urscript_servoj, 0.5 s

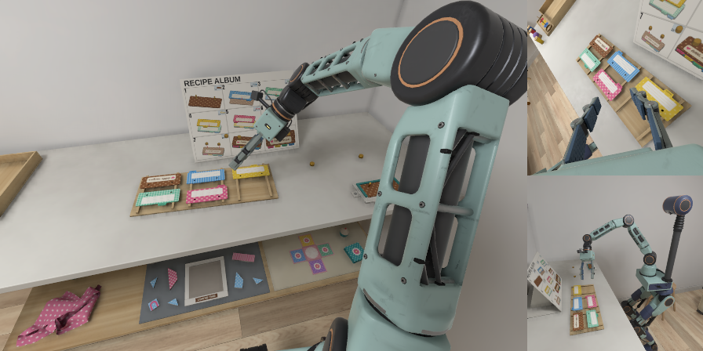R joints 30 33 37 92 21 58 -71, 563 138 140, 5 60 -80, 89 -39 -24, 67. Torso joints 237. Base. Camera 3 127 579, 73 -7 -68, -10 -99 0
servoj([0.5233, 0.5778, 0.6479, 1.6080, 0.3690, 1.0093, -1.2460])
rq_move(131)
set_torso([0.237])
set_base([0.000, 0.000, 0.0000])

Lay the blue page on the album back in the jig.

servoj([0.2879, 0.8425, 0.6737, 1.3118, 0.1503, 1.0280, -1.4979])
